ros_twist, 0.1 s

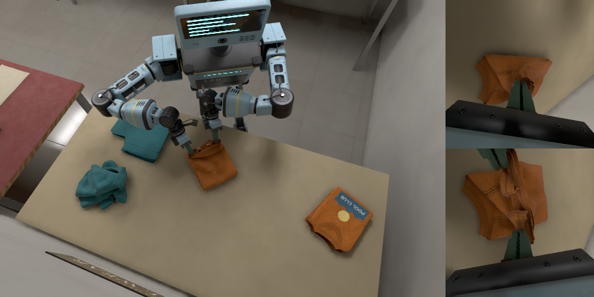R 465 -193 113, 40 29 -87, 82 30 48, 3. L 418 -72 112, 49 4 -87, 82 31 48, 2. Base. Camera 1041 -90 1239, -45 4 -89, 13 99 -3

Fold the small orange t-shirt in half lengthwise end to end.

right_twist: {linear: {x: -0.045, y: -0.021, z: -0.101}, angular: {x: 0.01, y: -0.12, z: 0.02}}
right_gripper: {position: 0.003}
left_twist: {linear: {x: -0.042, y: -0.020, z: -0.099}, angular: {x: 0.15, y: -0.21, z: -0.01}}
left_gripper: {position: 0.004}
cmd_vel: {linear: {x: 0.000, y: 0.000}, angular: {z: 0.00}}
